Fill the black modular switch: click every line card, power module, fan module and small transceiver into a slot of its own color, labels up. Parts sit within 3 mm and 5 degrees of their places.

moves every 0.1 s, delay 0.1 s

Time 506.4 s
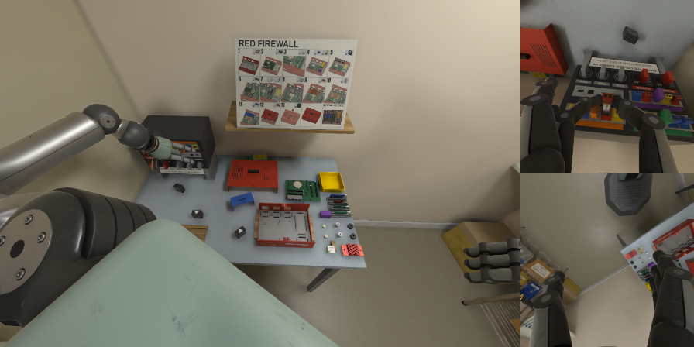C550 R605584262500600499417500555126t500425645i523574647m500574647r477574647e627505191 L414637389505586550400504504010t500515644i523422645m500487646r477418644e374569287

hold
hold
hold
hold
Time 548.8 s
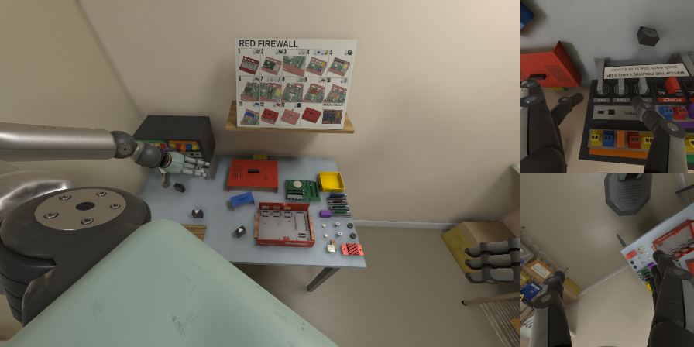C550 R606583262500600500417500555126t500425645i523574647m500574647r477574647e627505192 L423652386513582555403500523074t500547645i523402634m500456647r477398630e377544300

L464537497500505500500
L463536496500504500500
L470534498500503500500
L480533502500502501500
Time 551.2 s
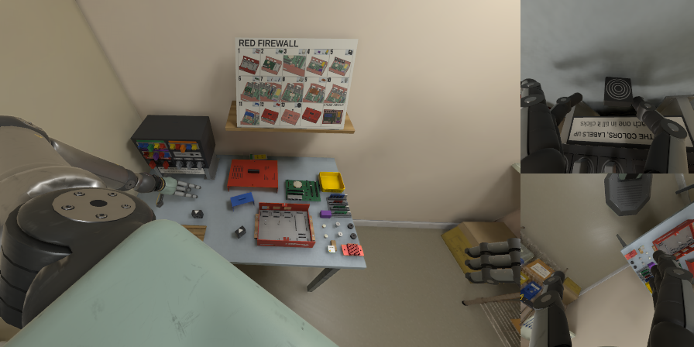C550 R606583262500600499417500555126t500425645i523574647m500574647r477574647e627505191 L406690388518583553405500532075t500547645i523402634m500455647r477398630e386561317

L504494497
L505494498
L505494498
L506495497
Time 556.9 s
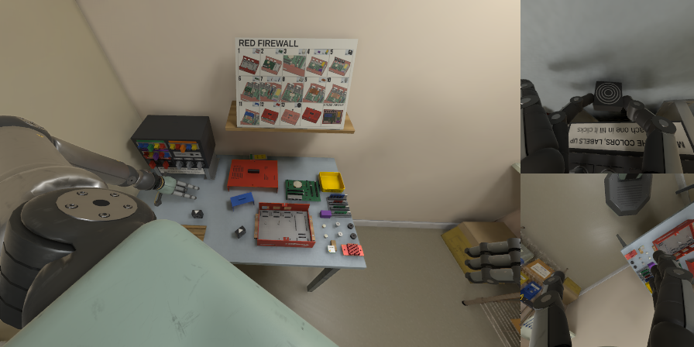C550 R605583262500600499417500555126t500425645i523574647m500574647r477574647e627505191 L404691387517586547406500534039t500530645i523399630m500474647r477402633e387560317

L499495485500492500500t500487496i500506505m500521492r500503503
L498498478500489500500i500508507m500519493r500507506
L497499474500487500500t500486496i500506505m500519494r500508506
L497499475500487500500i500505503r500506505
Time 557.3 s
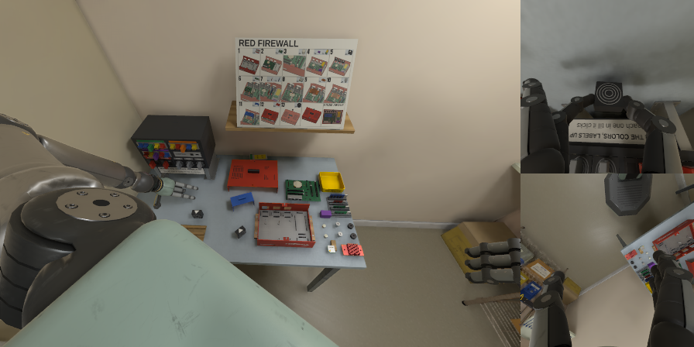C550 R606583262500600499417500555126t500425645i523574647m500574647r477574647e627505191 L404689382512586549403500523036t500529645i523405636m500476646r477404635e384557314

L498499477500488500500r500504503
L498501482500490500500i500502501m500520494
L499504487500493500500
L500507493
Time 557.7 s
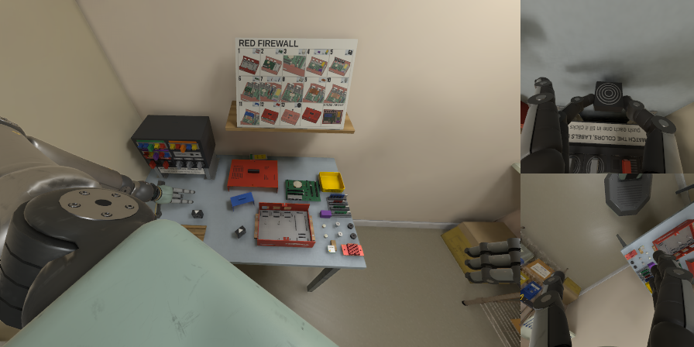C550 R605583262500600499417500555126t500425645i523574647m500574647r477574647e627505192 L402689372502587550400500504036t500529645i523415642m500476646r477410639e383555313

L500507498
L500504500
hold
L500499498
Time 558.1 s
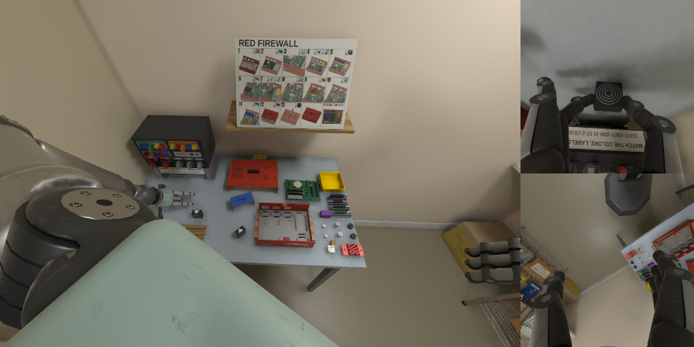C550 R606583262500600499417500555126t500425645i523574647m500574647r477574647e627505191 L402692372502587550400500503036t500529645i523415643m500476647r477410640e384557314

hold
Lt500490497i500497498m500515495r500501500
Lt500497499i500499499m500505499r500501500
Lt500501500i500499500m500499500r500499500
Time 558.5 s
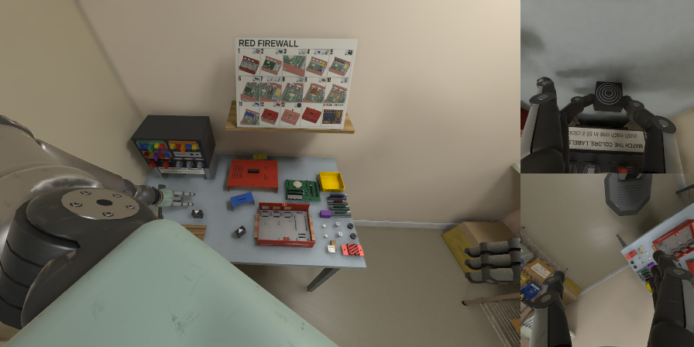C550 R605583262500600499417500555126t500425645i523574647m500574647r477574647e627505191 L402692372502587550400500503036t500529645i523415643m500476647r477411640e384557314

hold
Lt500501500
Lt500501500m500499500
Lt500503500i500496498m500496500r500499499
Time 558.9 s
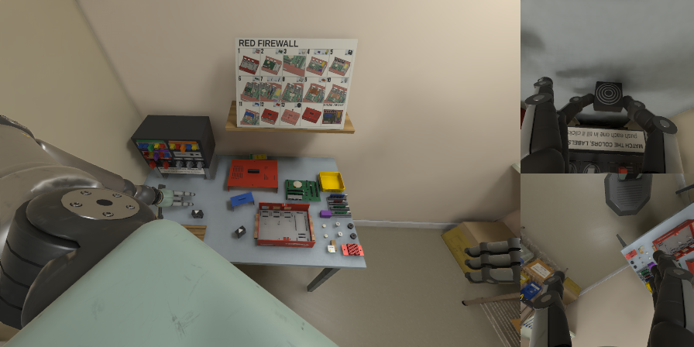C550 R605583262500600499417500555126t500425645i523574647m500574647r477574647e627505191 L402692371502587550400500503040t500531645i523415643m500474647r477410639e384557314

Lt500508500i500492495m500491500r500494496
Lt500509500i500491494m500491500r500491493
Lt500506500i500488491r500491493
Lt500502500i500491493m500497500
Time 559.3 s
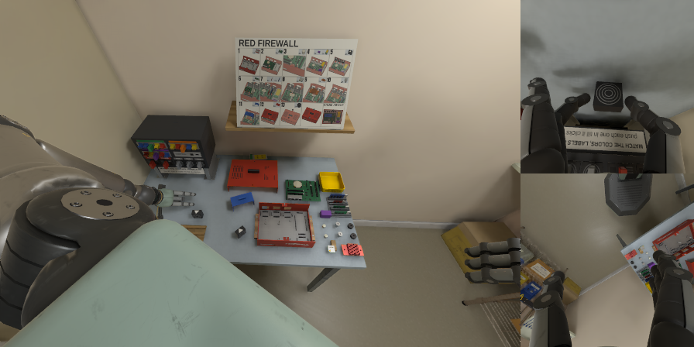C550 R605583262500600499417500555126t500425645i523574647m500574647r477574647e627505191 L402692372502587550400500503055t500538645i523406637m500465647r477404635e384557314

Li500492494r500493494
Lr500493494
Li500496497r500496496
Lr500498498
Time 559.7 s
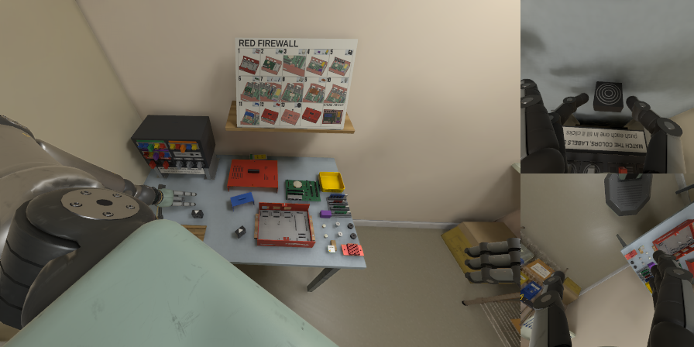C550 R605583262500600499417500555126t500425645i523574647m500574647r477574647e627505191 L402692372502587550400500503056t500538645i523400632m500464647r477399630e384557314

hold
hold
hold
L500497499
L500487499
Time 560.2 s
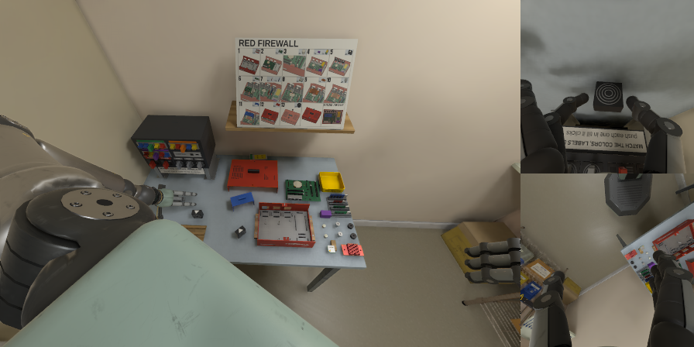C550 R605583262500600499417500555126t500425645i523574647m500574647r477574647e627505191 L402692371502587550400500503056t500538645i523398629m500464647r477398630e384557314

L501477499
L501473498500499500500
L501476498499498499500
L500485499498496497500
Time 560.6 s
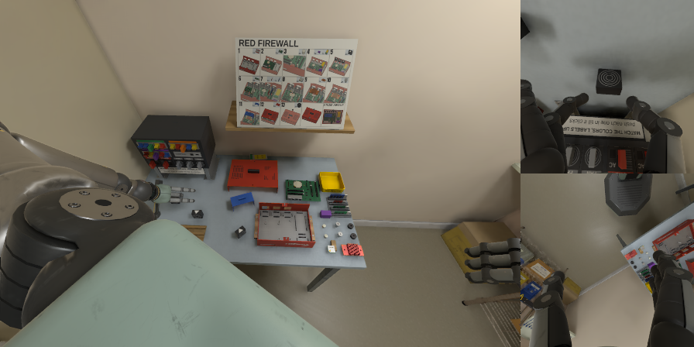C550 R606583262500600499417500555126t500425645i523574647m500574647r477574647e627505191 L402683371501587550400500502056t500538645i523398629m500464647r477398630e382551310

L499494500496493496500
L499498501493489494500
L499499501492487493500
L499499500492486492500
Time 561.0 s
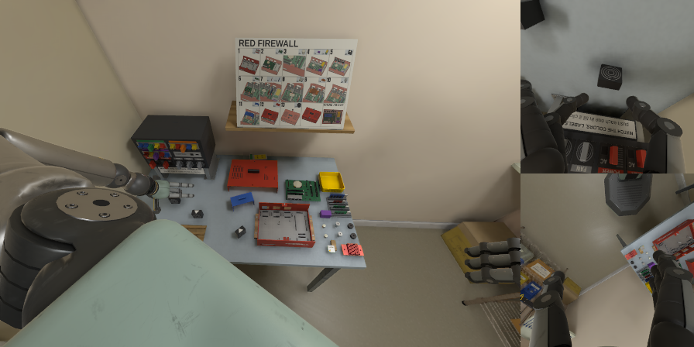C550 R606583262500600499417500555126t500425645i523574647m500574647r477574647e627505192 L402680372502590543401507489056t500538645i523398629m500464647r477398630e380548308

L499499499491486492500
L499498500491486492500
L498499500491486492500
L499499500491486491500
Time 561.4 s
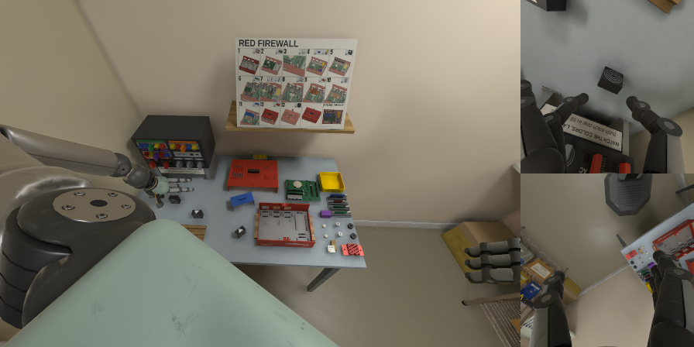C550 R605583262500600499417500555126t500425645i523574647m500574647r477574647e627505191 L401680372505595532407516467056t500538645i523398629m500464647r477398630e381549308

L499499501491486491500
L498499501491486492500
L498499500491486492500
L498499500491486492500
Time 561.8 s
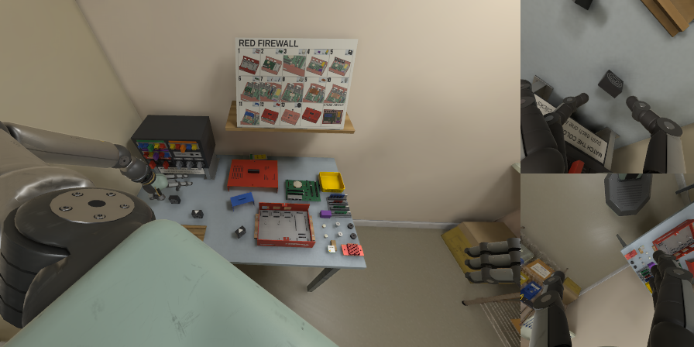C550 R606583262500600499417500555126t500425645i523574647m500574647r477574647e627505191 L401681372512597521419522446056t500538645i523398629m500464647r477398630e382551310

L498499500491486492500
L499500499491486492500
L499500499492485492500
L499500500492485492500
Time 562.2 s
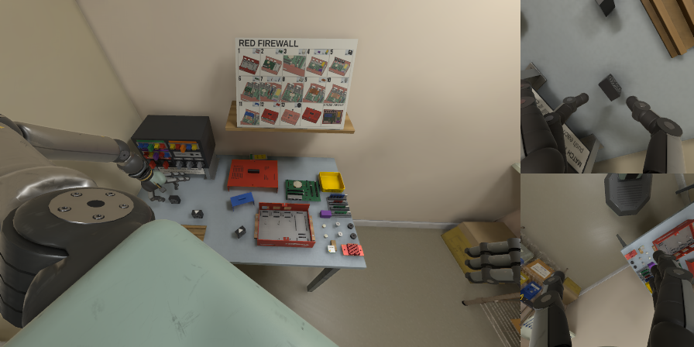C550 R606583262500600499417500555126t500425645i523574647m500574647r477574647e627505191 L400681372521597511435522427056t500538645i523398629m500464647r477398630e383553312

L499500500491486492500
L500501499491486492500
L499501499491486492500
L499500499491486492500
